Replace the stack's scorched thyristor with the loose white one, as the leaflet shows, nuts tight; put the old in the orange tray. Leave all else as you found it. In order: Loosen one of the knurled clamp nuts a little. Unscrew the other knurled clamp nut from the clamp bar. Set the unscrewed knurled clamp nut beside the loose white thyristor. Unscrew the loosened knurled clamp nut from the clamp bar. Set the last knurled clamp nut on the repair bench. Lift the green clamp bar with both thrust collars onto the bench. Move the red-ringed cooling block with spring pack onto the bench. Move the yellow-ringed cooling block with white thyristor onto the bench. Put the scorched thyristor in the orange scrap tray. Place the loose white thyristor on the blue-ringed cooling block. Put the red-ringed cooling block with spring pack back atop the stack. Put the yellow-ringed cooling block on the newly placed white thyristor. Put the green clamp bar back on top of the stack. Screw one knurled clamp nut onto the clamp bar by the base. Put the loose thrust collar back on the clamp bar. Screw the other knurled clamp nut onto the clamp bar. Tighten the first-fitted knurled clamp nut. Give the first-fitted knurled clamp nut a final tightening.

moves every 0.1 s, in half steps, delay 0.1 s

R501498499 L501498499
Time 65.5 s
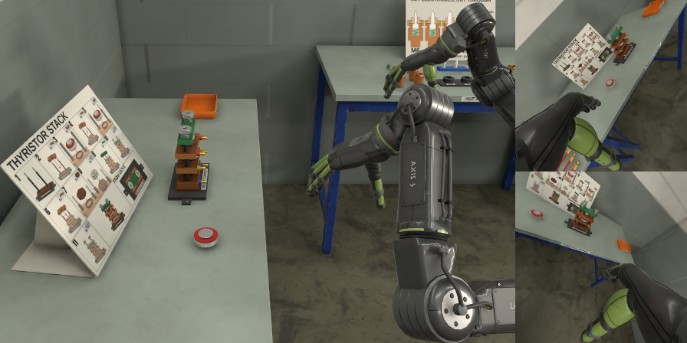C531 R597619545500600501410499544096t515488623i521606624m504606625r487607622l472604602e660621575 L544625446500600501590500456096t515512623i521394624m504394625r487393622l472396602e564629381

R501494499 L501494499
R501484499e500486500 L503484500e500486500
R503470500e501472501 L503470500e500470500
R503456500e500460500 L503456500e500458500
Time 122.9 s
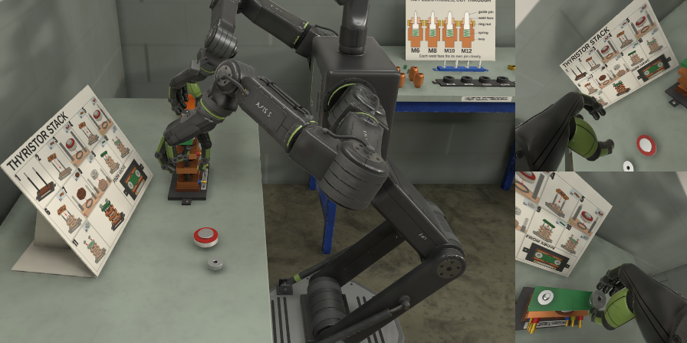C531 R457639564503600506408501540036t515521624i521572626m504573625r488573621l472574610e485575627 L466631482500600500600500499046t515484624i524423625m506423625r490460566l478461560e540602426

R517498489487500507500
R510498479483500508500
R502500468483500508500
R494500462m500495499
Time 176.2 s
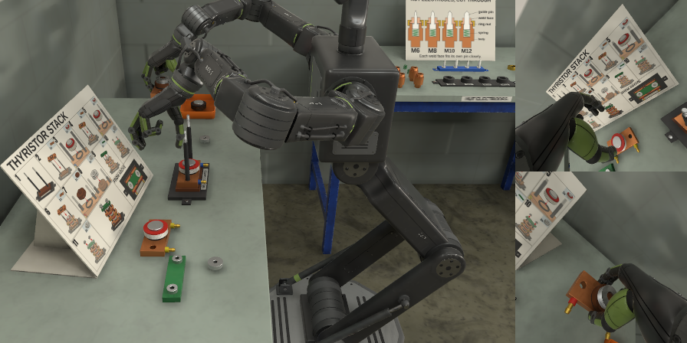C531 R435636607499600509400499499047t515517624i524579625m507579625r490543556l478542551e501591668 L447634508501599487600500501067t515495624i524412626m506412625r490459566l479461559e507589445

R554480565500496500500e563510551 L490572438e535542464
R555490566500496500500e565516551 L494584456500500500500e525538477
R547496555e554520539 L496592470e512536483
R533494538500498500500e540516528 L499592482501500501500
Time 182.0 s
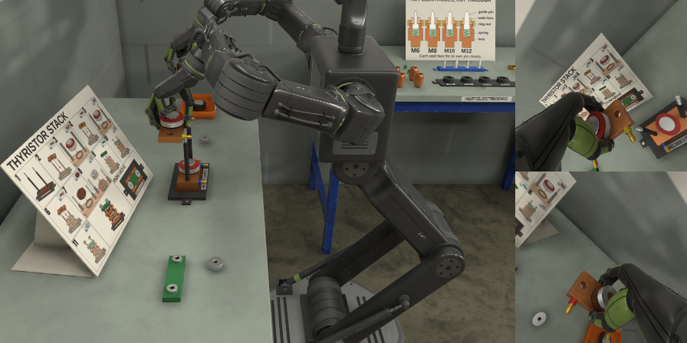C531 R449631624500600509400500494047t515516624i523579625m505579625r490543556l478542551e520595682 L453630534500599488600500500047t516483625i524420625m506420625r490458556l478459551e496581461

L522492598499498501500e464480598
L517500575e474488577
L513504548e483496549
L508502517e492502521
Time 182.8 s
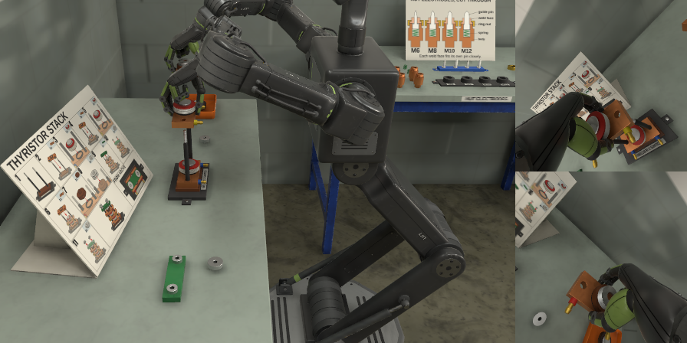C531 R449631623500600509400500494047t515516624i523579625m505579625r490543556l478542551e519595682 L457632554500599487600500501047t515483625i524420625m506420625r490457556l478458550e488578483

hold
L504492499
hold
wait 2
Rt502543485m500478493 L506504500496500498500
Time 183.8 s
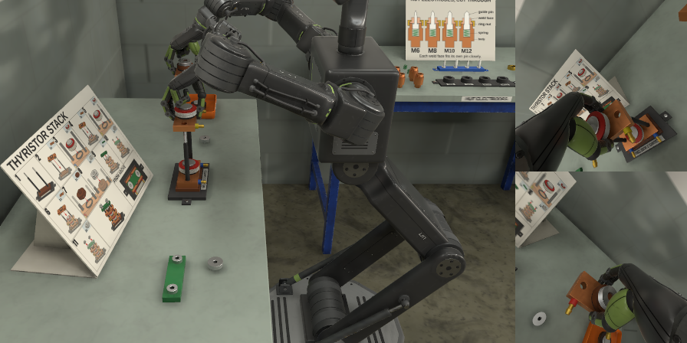C531 R449631624500600509400500494047t514516624i524579625m506579625r490543556l478542551e520595682 L457638555502599484600498501047t515483624i524420625m506420625r490457556l478458550e486580486

L506562497e484530510
L504572499e483538511
L504572499e483540511
L504568499e484538512
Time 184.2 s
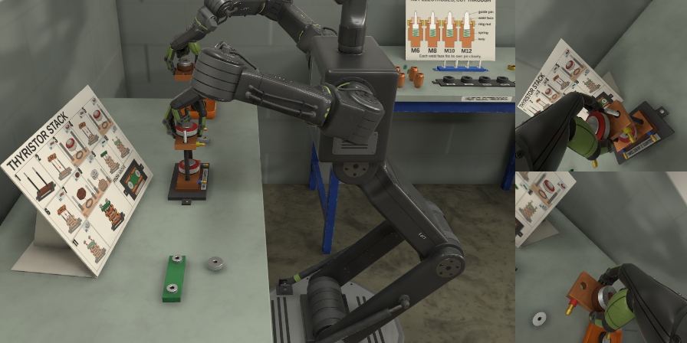C531 R449631624500600509400500494047t514516624i524579625m506579625r490543556l478542551e520595682 L457653555502599483600498501047t515483624i524420625m506420625r490457556l478458550e482588488

L504556499e488530511
L503538497e493522510
L503520497e496514507
L504504499e497508503
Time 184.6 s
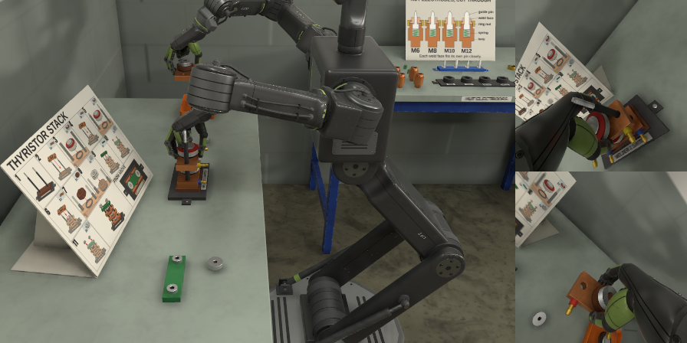C531 R449631624500600509400500494047t514516624i524579625m506579625r490543556l478542551e520595682 L457665555502599483600498501047t515483624i524420625m506420625r490457556l478458550e480593489

Le499504501
Rt505543485
hold
hold
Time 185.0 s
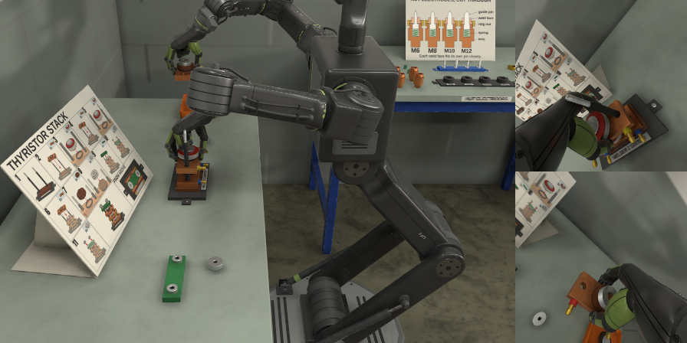C531 R449631624500600509400500494047t514516624i524579625m506579625r490543556l478542551e520595682 L457666555502599483600499501047t515483624i524420625m506420625r490457556l478458550e480594489

L503496497
L503500497
hold
hold
hold
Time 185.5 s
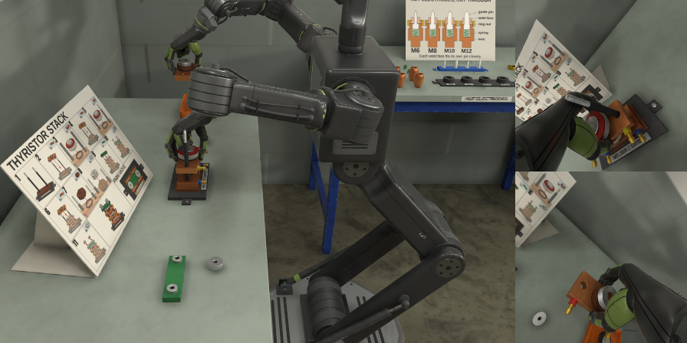C531 R449631624500600509400500494047t514516624i524579625m506579625r490543556l478542551e519595682 L457666555501599483600499501047t514483624i524420625m506420625r490457556l478458550e480594489

L503504497t501477495i499512499m500512498
Lt501500500i500500501m500501500
Lt500502500i500498500m500498500
Lt500504500i500496500m500496500
L503504497t500513499i500490499m500490499r500501502l500501501
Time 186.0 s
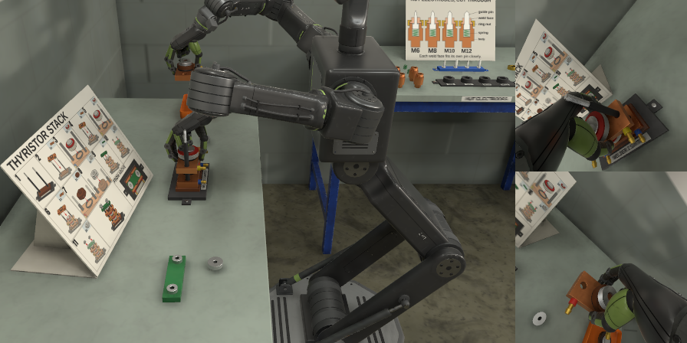C531 R449631624500600509400500494047t514516624i524579625m506579625r490543556l478542551e519595682 L457667555502599483600498501053t514486625i524417625m506418625r490457556l478458550e480594489

Lt501513499i500489500m500489500r500502506l501502505
Lt501507500i500495500m500495500r500501504l500502504
L503492497t501500500i500503500m500502500r500501503l501502506
L503476497r500501505
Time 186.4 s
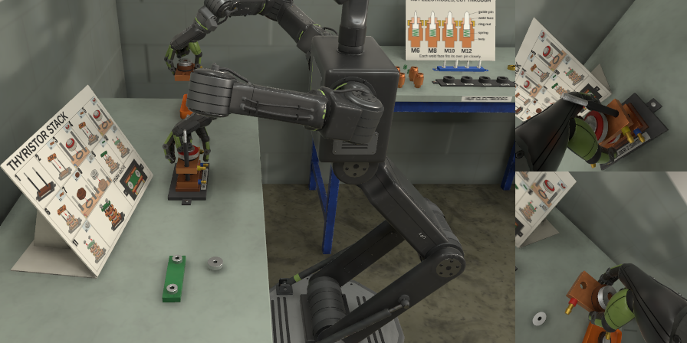C531 R449631624500600509400500494047t514516624i524579625m506579625r490543556l478542551e519595682 L457667555502599483600498501073t515497624i524409625m506409625r490459560l478460555e480595489

L501454499t500498500l501500504e509470497
L501424499r500500504l500500502e514454495
L501402499e519448491
L503392497t500499500l500500501e521448491
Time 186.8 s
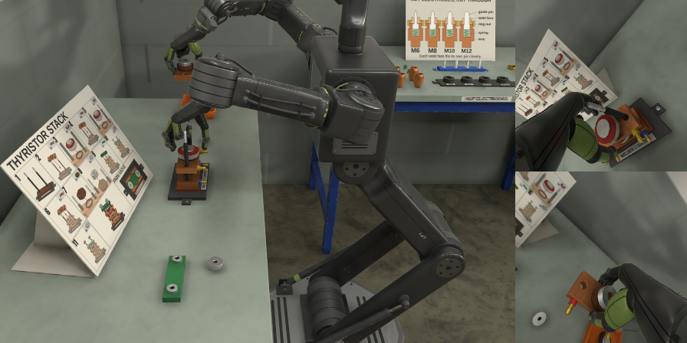C531 R449631624500600509400500494047t514516624i524579625m506579625r490543556l478542551e519595682 L457652555502599483600499501067t515495624i524413625m506412625r490460565l478461559e483586488

L503394494e524450488
L505404470
R503490494 L506422442503500500500
R505490479 L508456412506500500500
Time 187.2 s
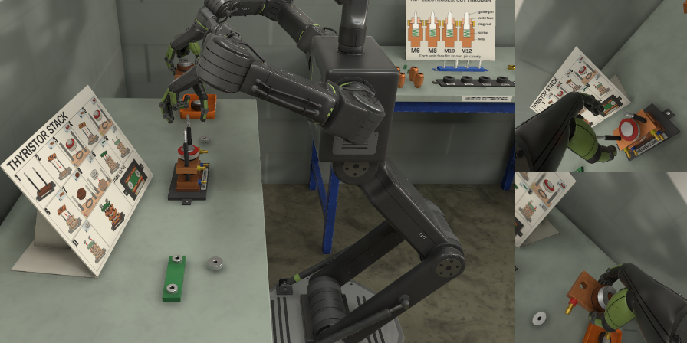C531 R449631624500600509400500494047t514516624i524579625m506579625r490543556l478542551e519595682 L458633549501599484600499501066t515494624i524413625m506412625r490460566l478461560e489577480

R507490458 L509484394506500500500
R509492431 L511498387506500500500e552522392
R512492411 L512500386506502500500e563526395
R515492400 L512500389e569532398
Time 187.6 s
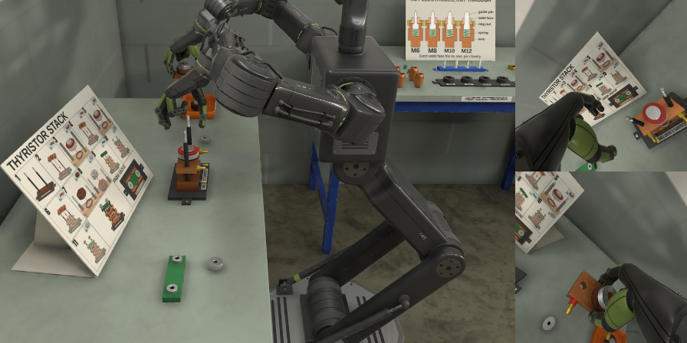C531 R450631613499600509400500494047t514516624i524579625m506579625r490543556l478542551e515592679 L459631529501599488600499501066t515494624i524413625m506412625r490460566l478461560e497580462

R515492397 L512498389504500499500e576540406
R516492399 L511498390506500500500e584544414
R515492400 L511498390506500500500
R515490397 L511498390504500502500
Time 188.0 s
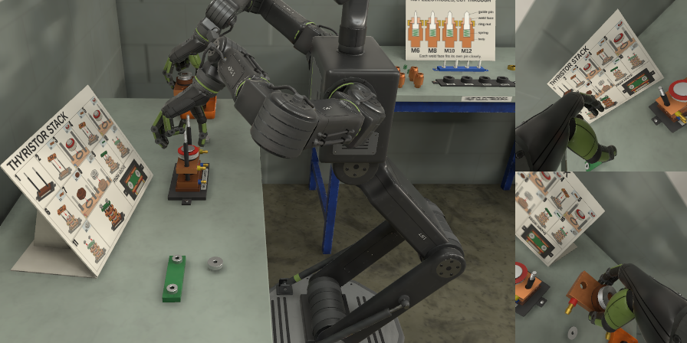C531 R453631592499600509400500494047t514516624i524579625m506579625r490543556l478542551e502584666 L461631506501600492600499500066t515494624i524413625m506412625r490460566l478461560e513588441

R515492400 L511498390504502502500
R515492400 L511500390506502500500
R514492401t505543484m500478492e464474404 L511504390504500499500
R515492403e471478403 L509514394503500500500
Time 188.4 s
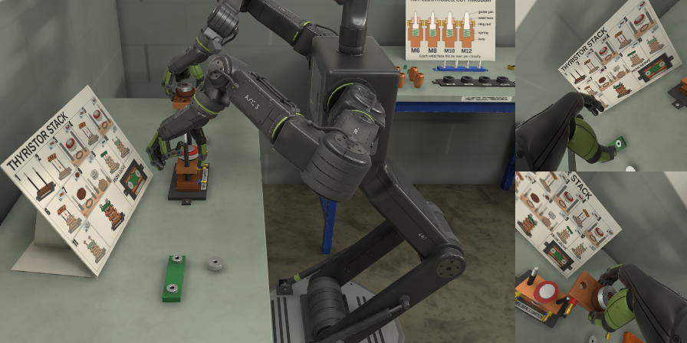C531 R455631570499600509400500494047t515516624i524579625m506579625r490543556l478542551e491579647 L462631482500600496600499499066t515494624i524413625m506412625r490460566l478461560e533600428

R515494411e478484410 L511526398504500502500
R510502435e483494433 L509544405504500502500
R506508463e488502459 L510560415503500500500
R505506487e493504481 L509578434503500500500
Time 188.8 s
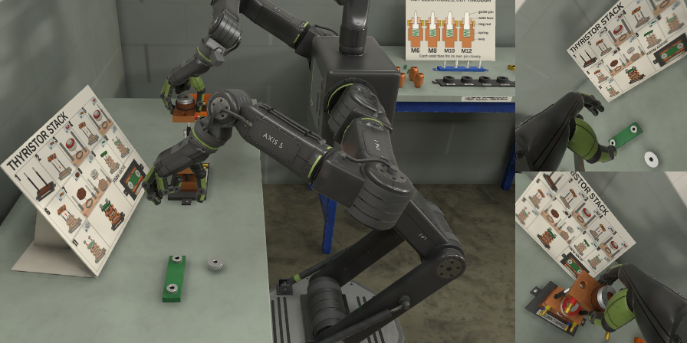C531 R457633552499600509400500494047t516516624i524579625m507579625r490543556l478542551e485576627 L464641458500600499600500499066t515494624i524413625m506412625r490460566l478461560e554612424

R503498500e499500493 L505590451
Re501498499 L505596468501500501500
L506594480
L504578490
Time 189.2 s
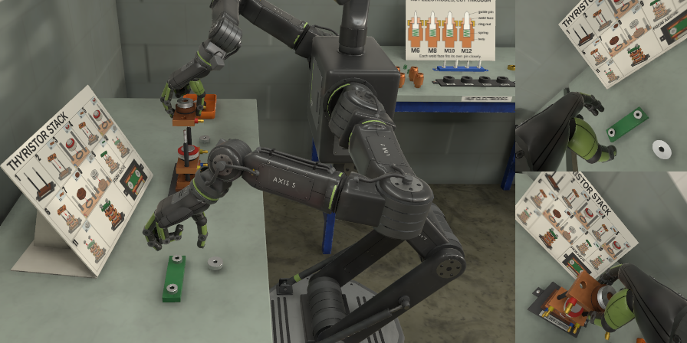C531 R457633552499600509400500494047t516516624i524579625m507579625r490543556l478542551e484576627 L464659450500600501600500499066t515494624i524413625m506412625r490460566l478461560e560615424

L503554497
L503528503
hold
L503496503
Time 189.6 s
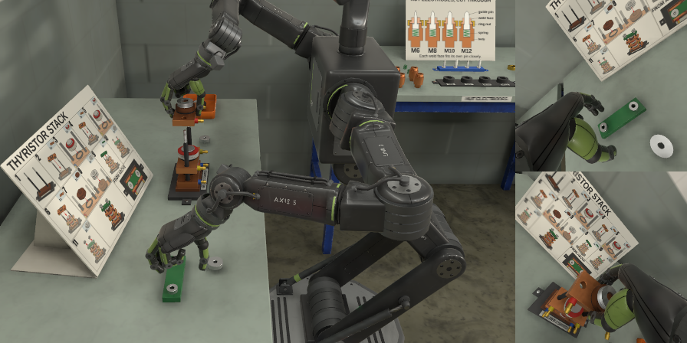C531 R457633552499600509400500494047t516516624i524579625m507579625r490543556l478542551e484576627 L464670449500600501600500499066t515494624i524413625m506412625r490460566l478461560e561615424

hold
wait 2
R503492503 L500496503
R503492506
hold
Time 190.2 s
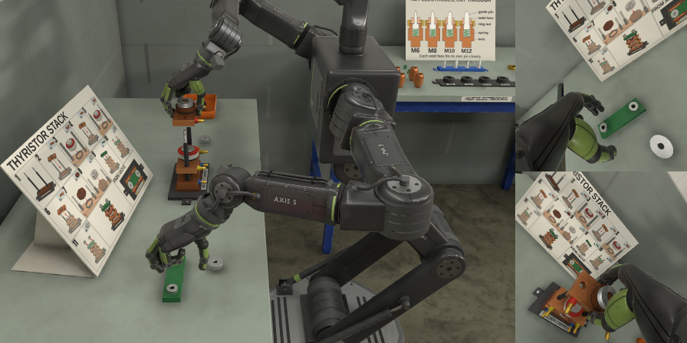C531 R457633552499600509400500494047t516516624i524579625m507579625r490543556l478542551e484576627 L464670449500600501600500499066t515494624i524413625m506412625r490460566l478461560e561615424

hold
hold
R503508500 L493506515t500494500i500506500m500506500
R500522500501500499500 L482518528m500511500
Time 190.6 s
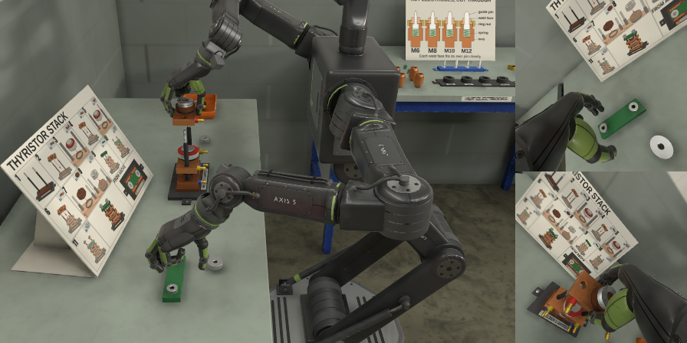C531 R457634552499600509400500494047t516516624i524579625m507579625r490543556l478542551e484577627 L464670450500600501600500499064t515493624i524414625m506413625r490460566l478461560e560615424

R501530501 L477536533t500494500i500506500m501505500
R500532503 L480550531t500495500i500505500m501505500
R503546503 L490548521t500496500i500504500m500502500
R503556500 L500536508t500496500i500502500
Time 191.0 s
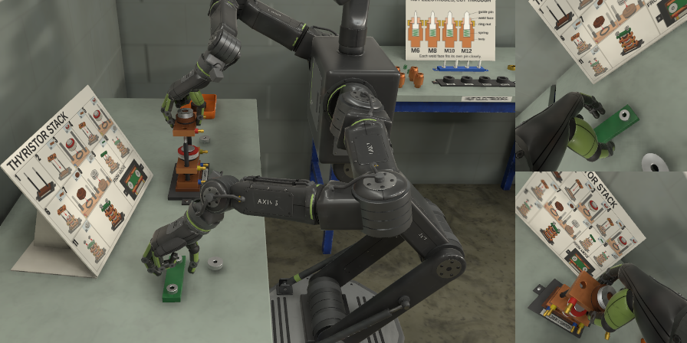C531 R457643552500600509400501494047t516516624i524579625m507579625r490543556l478542551e482581626 L459680456500600501600500499049t516486624i524421625m507422625r490460566l478461560e552614424

R504558502 L503518500t501482498i499508499m499509498r500500498l500500498
R503550500 Lt500494500i500503500m500503500r499500500l501500500
R501536501 Lt499503500i500499500m500499500r500500501
R501520504 Lt499509501l500500501
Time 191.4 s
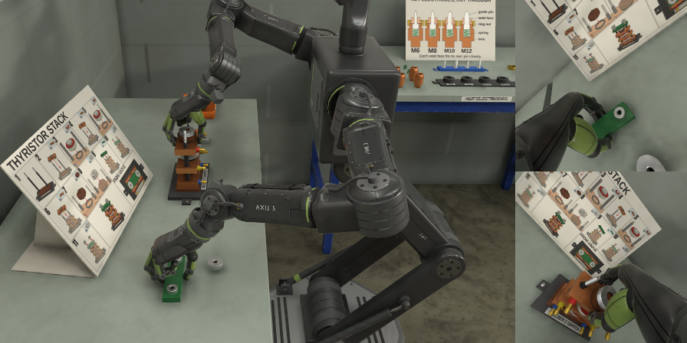C531 R457656552500600510400501494048t516516624i524578625m507578625r490543556l478542551e479587624 L459683455500600501600500499038t516478624i523425625m506426625r490460565l479461559e551614424

R503504503
Lt500502500
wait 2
R503502503t501524495i499488498m499489497 Lt500495500i500504500m500504500
Rt500501500i500499500m500499500
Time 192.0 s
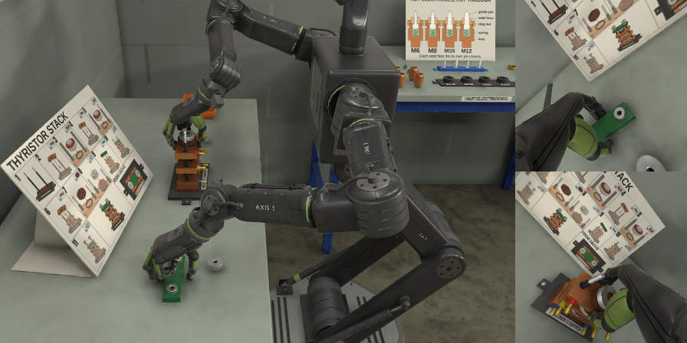C531 R457656552500600509400501494048t516516624i524578625m507578625r490543556l478542551e479588624 L459682456500600501600500499046t515484624i523423625m506423625r490460566l478461560e551614424

Rt500498500i500502500m500502500 Lt500495500i500504500m500504500
Rt500496500i500504500m500504500 Lt500496500i500504500m500504500
R503502503t500489499i500510500m500510500r500499502l500499501 Lt500496500i500504500m500504500
R501500501i500511500m500511500r500496504l501497503 Lt500496500i500504500m500504500
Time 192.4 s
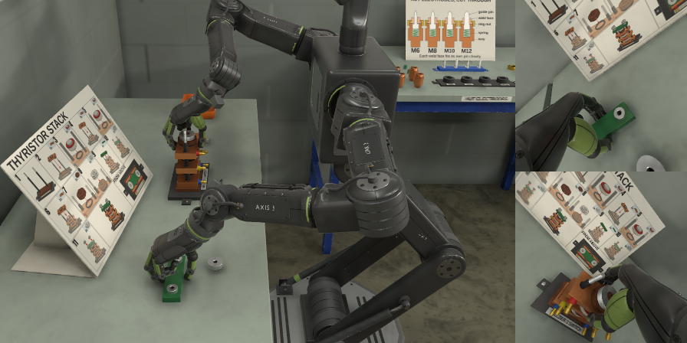C531 R457657552500600509400501494055t516512624i524582625m507582625r490543556l478542551e479588624 L459682456500600501600500499035t515478624i523428625m506428625r490460566l478461560e551614424

Rt500495500i500504500m500505500r500499505l501498506 Lt500501500i500499500m500499500
R501496501t500501500i500498500m500498500r500499503l500499503 Lt501485497i499507499m500506498r500500499l501500499
R503486503r500501505l500500502 Lt503469490i499515496m500514495r500500497l501500497
R503472503t500502500l500500502 Lt504459482i498521493m499520491
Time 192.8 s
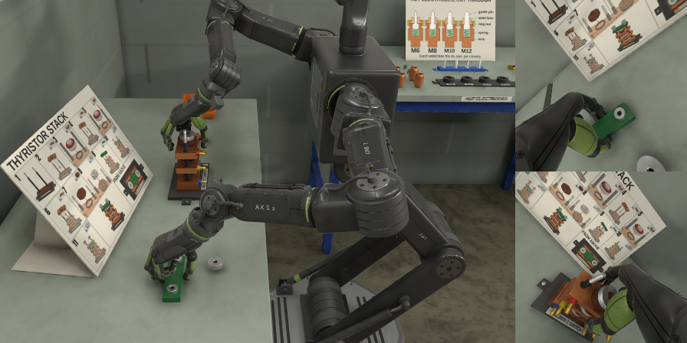C531 R457657552500600509400501494067t515505624i524588625m507588625r490541561l478540555e479588624 L459682456500600501600500499032t515476624i523429625m506429625r490460566l479461559e551614424

R503454503 Lm499520492r500500497l501500497
R501438501t500501500r500500502 Lt504460482i497522493m499521492r500500497l501500497
R501426501l500500502e517458503
R503422506r500499501 Lr500500497l500500498
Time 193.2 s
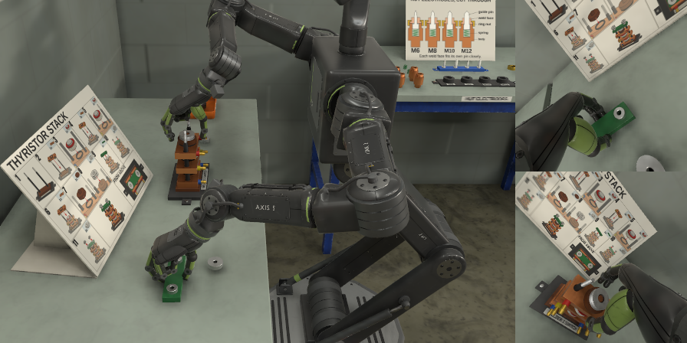C531 R457646552500600509400500494065t515507624i524587625m507586625r490541565l478540557e482581626 L459682456500600501600500499029t515474624i523429625m506430625r491460562l480461555e551614424

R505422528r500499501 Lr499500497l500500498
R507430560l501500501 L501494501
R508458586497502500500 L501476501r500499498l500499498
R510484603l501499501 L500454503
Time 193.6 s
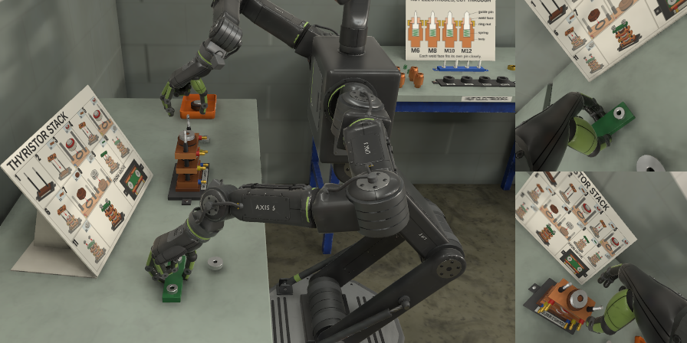C531 R458631560500600509400500494064t515507624i524587625m507586625r490540566l479540559e488576638 L459682455500600501600500499029t515474624i522429625m505430625r490460559l479461553e551614424

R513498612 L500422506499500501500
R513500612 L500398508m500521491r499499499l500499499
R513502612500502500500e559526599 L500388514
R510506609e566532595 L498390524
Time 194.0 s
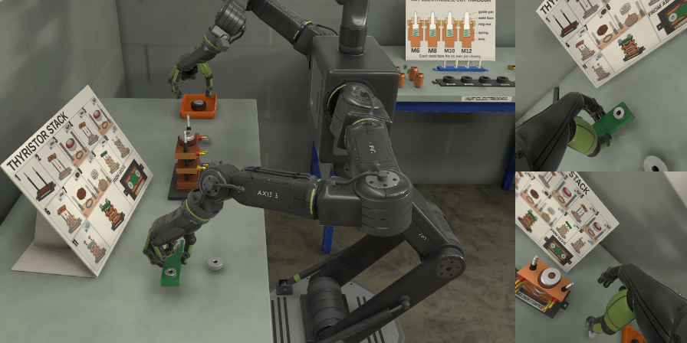C531 R460631583500600508400500495064t515507624i524587625m507586625r490540566l479539560e499581661 L459666456500600500600500499029t515474624i522430625m506430625r490459557l479459552e553613424

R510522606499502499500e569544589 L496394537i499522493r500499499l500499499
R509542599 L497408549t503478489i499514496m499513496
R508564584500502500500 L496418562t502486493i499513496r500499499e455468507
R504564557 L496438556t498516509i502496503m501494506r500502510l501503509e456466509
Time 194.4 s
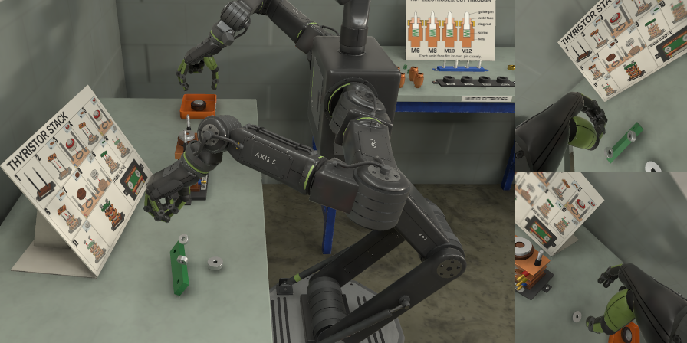C531 R462638605500600507400501497064t515507624i524587625m507586625r490540566l479539560e513592678 L459645465499600500600501499000t517448615i522442623m505449619r490458556l478458551e546609424

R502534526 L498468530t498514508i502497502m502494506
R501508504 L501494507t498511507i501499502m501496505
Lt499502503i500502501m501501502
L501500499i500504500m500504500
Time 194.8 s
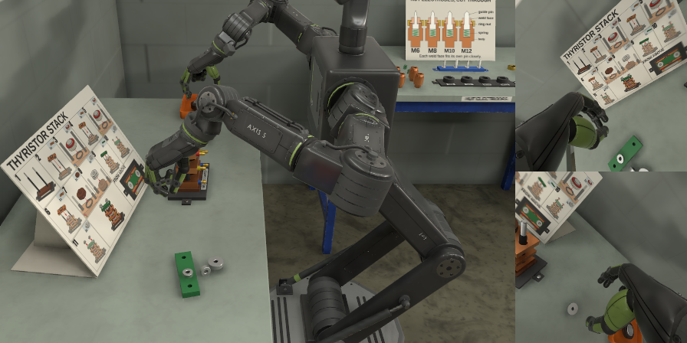C531 R462644610500600507400500497064t515507624i524587625m507586625r490540566l479539560e515596680 L458639471500600500600500499003t515460624i524440625m506444625r490460566l479461559e543606425

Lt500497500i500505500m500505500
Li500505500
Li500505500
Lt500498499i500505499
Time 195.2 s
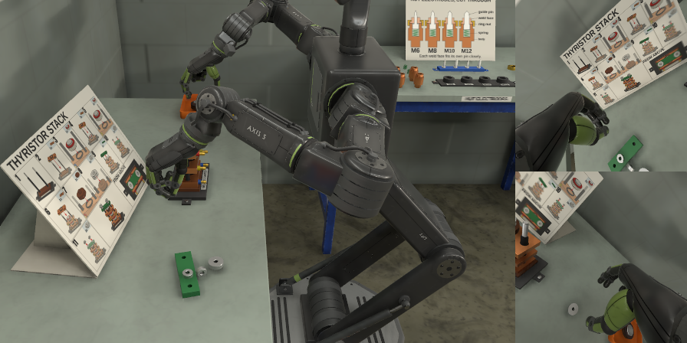C531 R462644610500600507400501497064t515507624i524587625m507586625r490540566l479539560e515596680 L458639471500600500600500499000t515458624i524445626m506448626r490460566l479461560e543606425

Lt501485494i498506497m499508496r500500499l500499499
R501504504 L504510499500498500500t501491496i499501498m500503497
R503514511 L507526493500494500500t500508500i501489501m500489500
R504546516 L510540490500490500500t500524501i501478501m500476500r500500501l500500501
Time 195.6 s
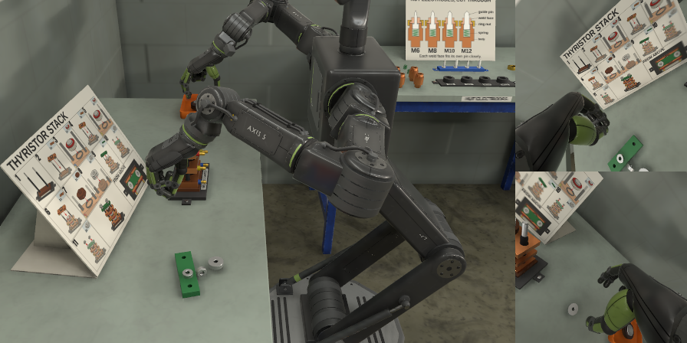C531 R462645610500600507400500497064t515507624i524587625m507586625r490540566l479539560e515596680 L458640470500600500600500499000t515456623i523448624m506449625r490460565l479461559e543606425

R502580517 L512546489500490500500t500527502i501479501m501476501r500500501
R501602513 L512550489500490500500t500520501i499485500m500484500
R500606506500500503500 L512552486500488500500t500509500
R501590501 L512552486499488501500
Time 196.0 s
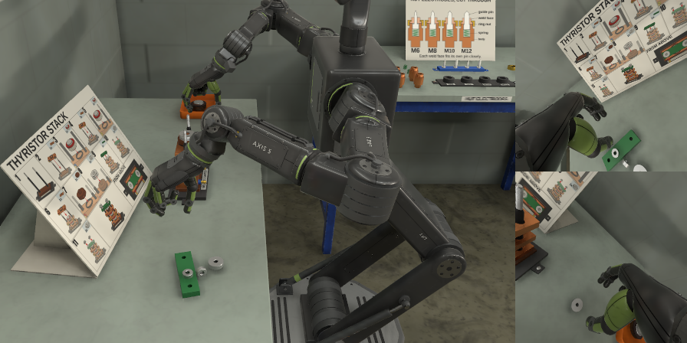C531 R463660613501600507400501497064t515507624i524587625m507586625r490540566l479539560e516603682 L460650468500600500600500507040t515481625i524425626m507425625r490460566l478461560e546609424

R503564500e487518493 L512552486499490501500i500499500
R501536501500500500500e492510494 L513552488500490500500
R501512501e497504497 L513550488500488500500
L512546489500490500500
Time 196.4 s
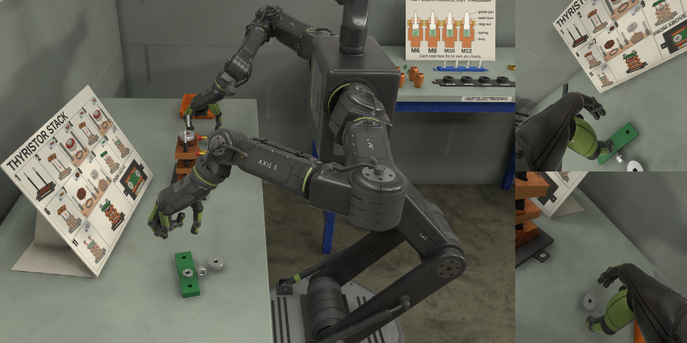C531 R463675613500600507400500497064t515507624i524587625m507586625r490540566l479539560e514608681 L462663464500600500599500516046t515484625i523423625m506423625r490460566l478461560e550613424

L510540490500492500500
L507526493500494500500
R500498500
hold
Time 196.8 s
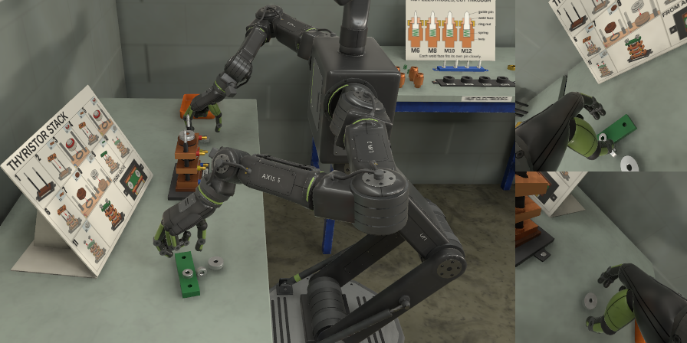C531 R463675613500600507400500497064t515507624i524587625m507586625r490540566l479539560e514608681 L464671462500600500598500521046t515484625i523423625m506423625r490460566l478461560e551614424

hold
L501498501
hold
hold
R500500500 L500500500
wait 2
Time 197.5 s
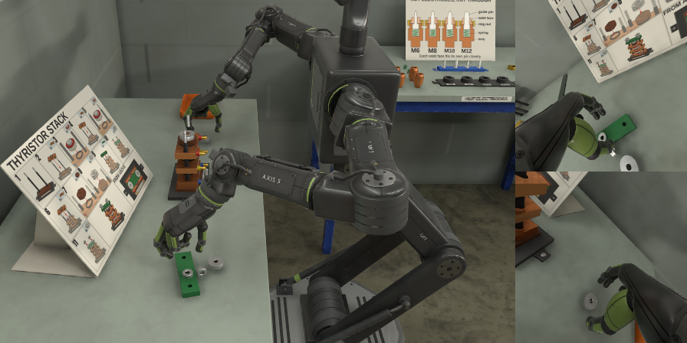C531 R463675613500600507400500497064t515507624i524587625m507586625r490540566l479539560e514608681 L464671462500600500598500521046t515484625i523423625m506423625r490460566l478461560e551614424

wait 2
Rt499497501i499504501m500502501r500500502
Rt499491501i499510501m499508501r500497515l501497507
Rt500485500i498512500m498515501r497516544l500503530
Rt500485498i498513498m498517499r495547553l496531547
Rt500490498i498509498m498512499r496561537l492562535
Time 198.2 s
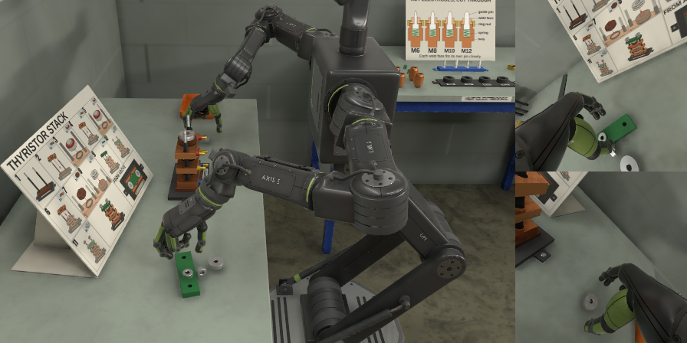C531 R463675613500600507400500497088t515495625i522598626m505597626r489543598l480537580e514608681 L464671462500600500598500521046t515484625i523423625m506423625r490460566l478461560e551614424

Rr499547512l493560512
Rr502526499l498533497
Rr502512498l500511495
Rt500502501i500499500m500499500r501504499l500503499
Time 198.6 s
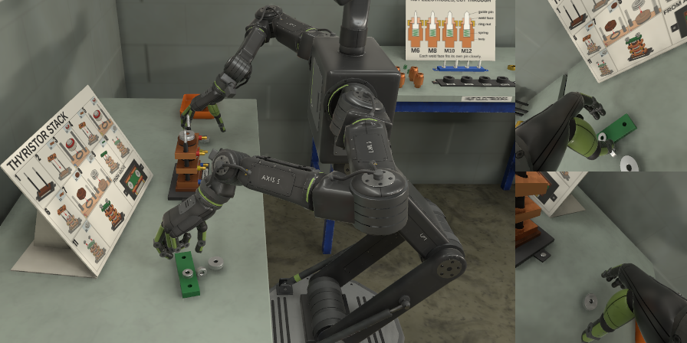C531 R463675613500600507400500497096t515488623i521605624m504606625r487603622l472599605e514608681 L464671462500600500598500521046t515484625i523423625m506423625r490460566l478461560e551614424

R501508501t500516501i500489501m500488500r500489500l500495503 L501510501
R501524501t500513501i500485501l500495503 L501530499
R501534501t501512500i500487500m500488500r500488500l500494503 L502538496
R501534501t501505500i500489500m500488500r500489500l500492503 L503534492
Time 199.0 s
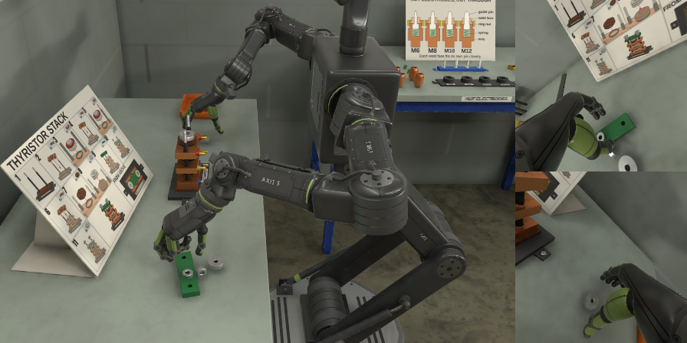C531 R463679613500600507400500497079t514500624i521593625m504595625r488594622l472596606e513610681 L464675462500600500598500521046t515484625i523423625m506423625r490460566l478461560e551614424

R503524500i500488500m500488500r500489500l500490503 L506522489
Rt500503498i500489500m500488500r500488500l500490502 L506508489
R501500501t500510500i500495500m500495500r500495500 L507500487
Rt500512500i500497500m500495500r500496500l500496500 L507498487
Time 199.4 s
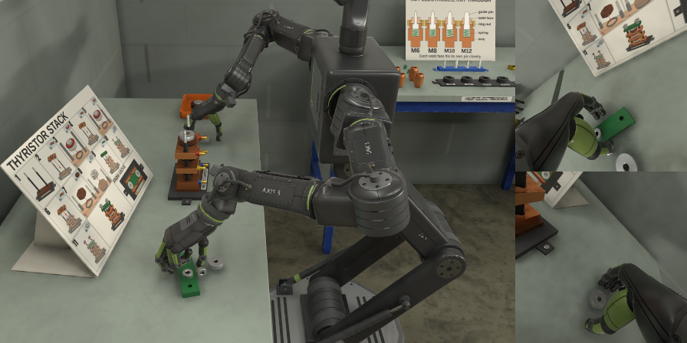C531 R463683613500600507400500497062t515504624i521580625m504582625r488582622l472586610e512612680 L464679460500600500598500521046t515484625i523423625m506423625r490460566l478461560e552614424

Rt500505500i500497500m500498500r500498500l500496500 L507492490
Rt500512499i500491499m500494499 L506482492
Rt500503500i500498500m500499500 L496476490
Rt501515498i500494499m500496499 L480474488
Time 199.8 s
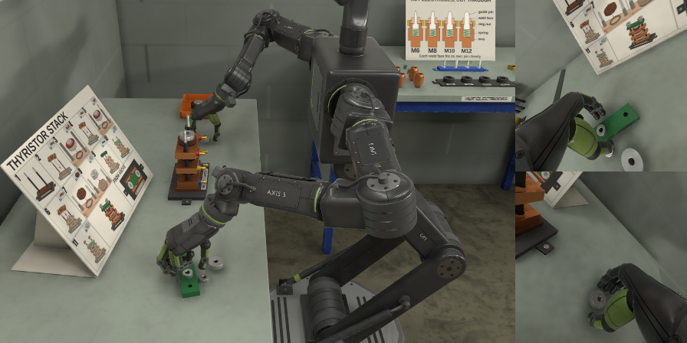C531 R463683613500600507400500497042t515518624i521573625m504576625r488578622l472580610e512612680 L466677457500600500598500521046t515484625i523423625m506423625r490460566l478461560e555615424

Rt500497500i500505500m500502500 L469482488
L468496487
Ri500505501 L476510490
L490514496
